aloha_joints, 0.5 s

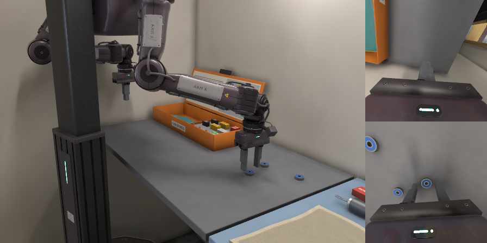R joints -16 3 50 88 -57 -72 -68, 245 -463 833, 0 0 -100, -97 26 0, 46. L joints -37 13 -14 130 37 -91 67, 255 222 952, 0 0 -100, -100 9 0, 0. Torso joints 913. Base. Camera -625 -993 1278, 69 67 -29, 70 -72 1
[-0.651, 0.219, -0.252, 2.270, 0.654, -1.586, 1.163, 0.00, -0.286, 0.061, 0.875, 1.534, -0.999, -1.253, -1.184, 0.42, 0.913, 0.000, 0.000, 0.000]

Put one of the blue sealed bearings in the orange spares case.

[-0.651, 0.219, -0.252, 2.269, 0.654, -1.586, 1.163, 0.03, -0.317, 0.099, 0.806, 1.482, -0.914, -1.184, -1.202, 0.42, 0.913, 0.000, 0.000, 0.000]
